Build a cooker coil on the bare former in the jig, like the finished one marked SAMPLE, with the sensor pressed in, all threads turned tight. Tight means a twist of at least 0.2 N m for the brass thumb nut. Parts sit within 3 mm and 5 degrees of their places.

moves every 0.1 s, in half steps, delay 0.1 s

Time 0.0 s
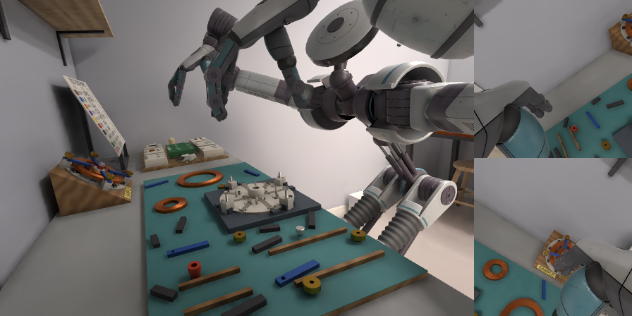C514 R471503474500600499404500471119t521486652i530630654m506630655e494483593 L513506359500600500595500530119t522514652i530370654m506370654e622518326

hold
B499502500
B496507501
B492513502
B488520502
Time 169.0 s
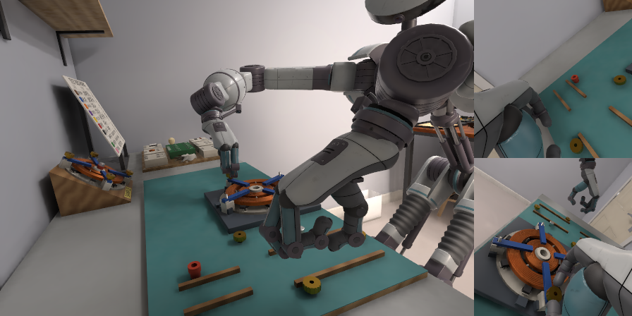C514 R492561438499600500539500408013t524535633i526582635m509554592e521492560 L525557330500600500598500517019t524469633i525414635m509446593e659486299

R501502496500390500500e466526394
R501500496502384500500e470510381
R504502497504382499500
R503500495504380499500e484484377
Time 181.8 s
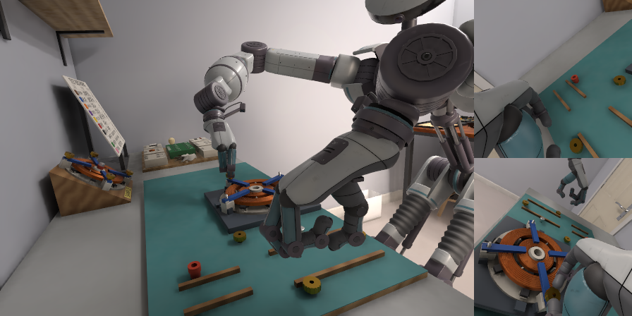C514 R492560437500600500500500400009t524537632i526577635m509556578e528461559 L525557330500600500598500517019t524469633i525414635m509446593e659485299

R500508502500532502500
R500508500500530500500
R500508500500528500500
R500508502500528502500e520432452
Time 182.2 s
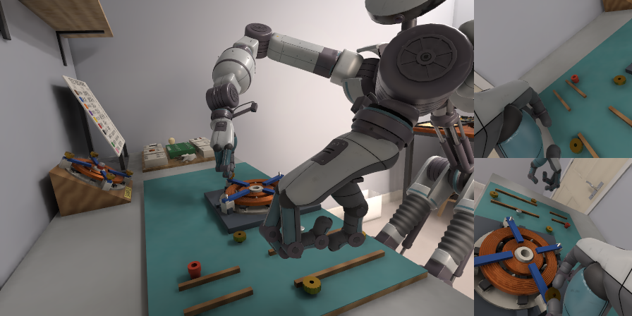C514 R492560437501600500477500403009t524537632i526576635m509556578e532447553 L525557329500600500598500517019t524469633i525414635m509446593e659485299

R500508502502530502500e515454467
R500508502502530500500e508478485
R500508502500530500500e505488491
R500508502500530500500e499500496
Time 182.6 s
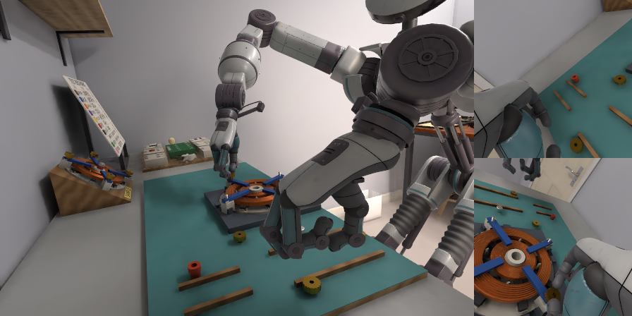C514 R492560438500600500456500410009t523537632i526577635m509556578e534440549 L525557329500600500598500517019t524469633i525414635m509446593e659485299

R502508502502532502500e492520513
R502508502502534502500e484542527
R500508502500534500500e481554532
R500508502500534500500e481558530
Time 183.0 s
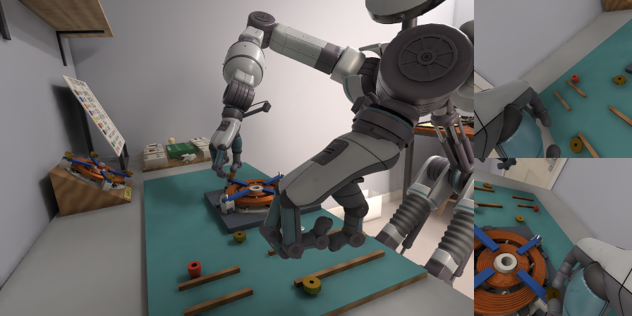C514 R492560438500600500437500423009t523537632i526577635m509556578e532446554 L525557329500600500598500517019t524469633i525414635m509446593e659485299

R502508500500534502500e479560522
R502508500502548502500e474568512
R502508502502570500500
R502508502502586500500
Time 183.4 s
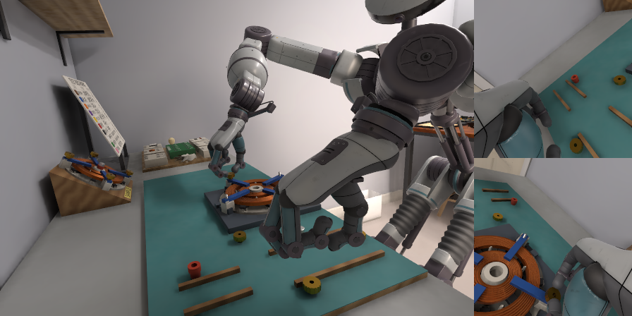C514 R492560438500600500416500446009t523537632i526577635m509556578e528457556 L525557330500600500598500517019t524469633i525414635m509446593e659485299

R504508499502600502500e474498407
R504508499502612502500e476488382
R504508499504620501500e478492368
R504508497504620501500e480506369
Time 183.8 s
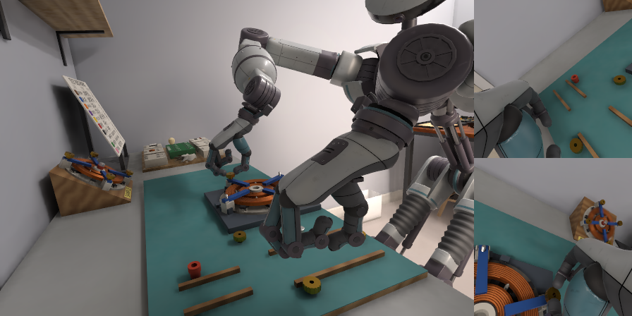C514 R493560438500600498402501518009t524537632i526577635m509556578e523456536 L525557330500600500598500517019t524469633i525414635m509446593e659485299

R504508497504620501500e482520381
R503508495504616499500e487524397
R503508495506596499500e494516414
R501508496504570499500e498510440
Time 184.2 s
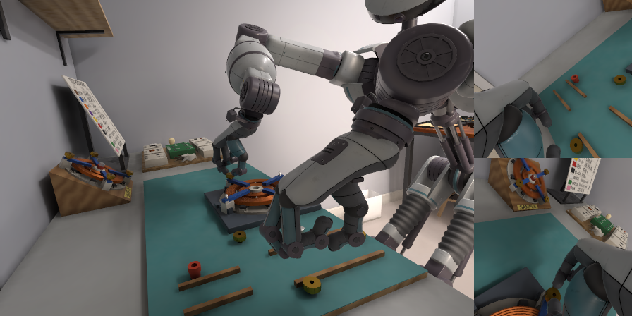C514 R494560438499600498448501585009t523537632i526577635m509556578e520459516 L525557329500600500598500517019t524469633i525414635m509446593e659485299

R501506496504538499500e500504465
R500506498
R500506498502502498500
hold
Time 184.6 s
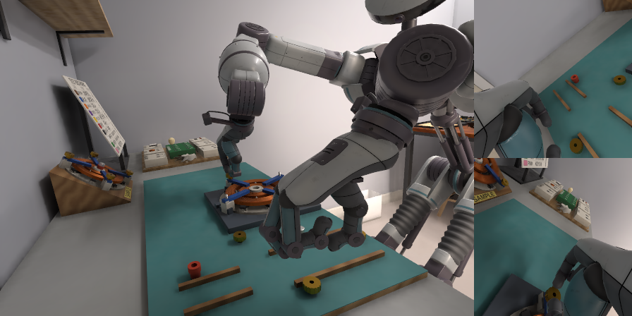C514 R494560438499600500469500595009t523537632i526577635m509556578e520459512 L525557330500600500598500517019t524469633i525414635m509446593e659485299

hold
R500500500500500500500
hold
hold
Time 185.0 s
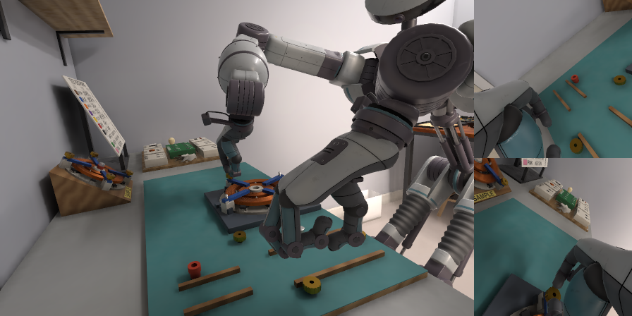C514 R494560438500600500470500595009t524537633i526577635m509556578e520459512 L525557329500600500598500517019t524469633i525414635m509446593e659485299

R500502498
Rt502507497i501493497
R500504498500494500500t501503499i501497499
R498506498500484500500t500499500i500501500
R498508500500464500500
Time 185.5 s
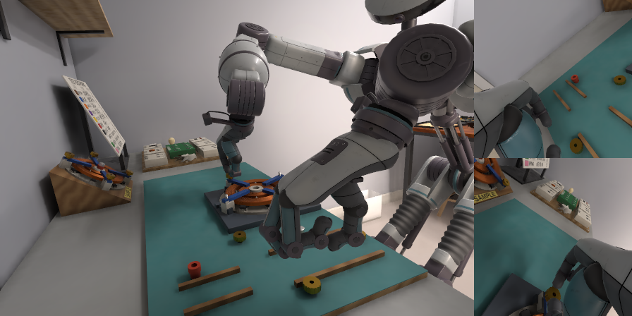C514 R494560438500600500465500594009t524538632i526578635m509556578e520459513 L525557330500600500598500517019t524469633i525414635m509446593e659485299

R498508500500442500500t500498500e505484530
R496506503500416500500i500501500e509476551
R498502502500396498500t500497500i500502500
R499500504498384498500e511486606
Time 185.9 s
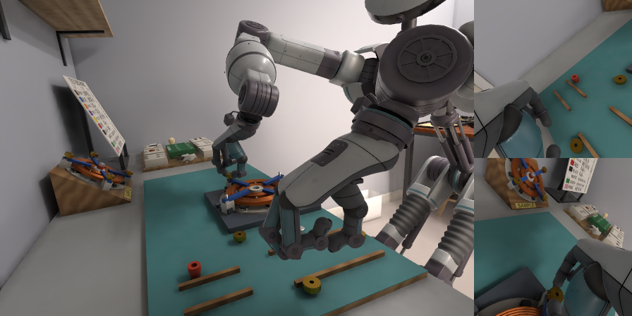C514 R493561438500600501421500561012t524535632i526580635m509556578e522456523 L525557329500600500598500517019t524469633i525414635m509446593e659485299

R499500504498380500500e516490621
R498498502496378501500t500500501i500501500m500499504e519504629
R498500500496380499500t500501501m500499506e522516632
R496500501496392499500m500500507
